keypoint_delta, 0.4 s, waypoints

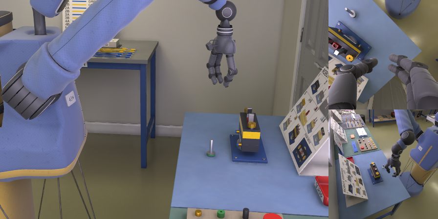R 229 467 1623, 0 100 1, -52 -1 85, 28, tips 0 -26 176, 15 24 178, -15 24 178. Base. Camera 680, 0 34 94, 100 -1 0

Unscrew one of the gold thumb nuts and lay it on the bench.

R611504395511500503490500497t500499500i500501500m500501500 B500500500
